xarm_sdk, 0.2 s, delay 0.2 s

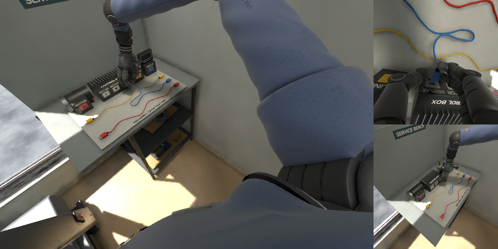R 916 2 68, -7 19 -98, -65 73 19, 8, tips 0 -14 173, 15 13 176, -15 19 177. Base. Camera 127 -32 597, 56 -23 -79, -38 -92 0
arm.set_servo_cartesian([915.6, 1.7, 68.4, 169.1, 3.9, -139.1])
arm.set_gripper_position(42)
arm.move_thumb(0.0, -14.4, 173.1)
arm.move_index(15.2, 12.6, 175.7)
arm.move_middle(-15.2, 18.7, 177.4)
base.move(0.0, 0.0, 0.0)

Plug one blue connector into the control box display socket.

arm.set_servo_cartesian([918.0, 3.3, 67.2, 169.4, 4.1, -139.1])
arm.set_gripper_position(3)
arm.move_thumb(0.0, 10.2, 159.4)
arm.move_index(15.2, -6.2, 166.7)
arm.move_middle(-15.2, -6.0, 166.8)
base.move(-0.2, 0.1, 0.0)
